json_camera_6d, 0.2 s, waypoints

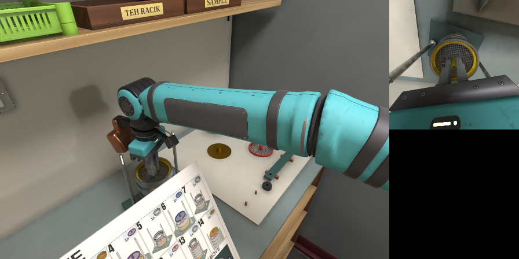R -119 114 647, 3 83 56, -37 53 -77, 13. Base. Camera 1407, -3 -83 -56
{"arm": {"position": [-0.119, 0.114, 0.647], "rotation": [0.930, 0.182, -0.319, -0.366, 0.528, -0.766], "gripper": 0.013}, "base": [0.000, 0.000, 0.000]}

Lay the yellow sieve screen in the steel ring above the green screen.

{"arm": {"position": [-0.119, 0.113, 0.648], "rotation": [0.930, 0.183, -0.319, -0.366, 0.528, -0.766], "gripper": 0.032}, "base": [0.000, 0.000, 0.000]}
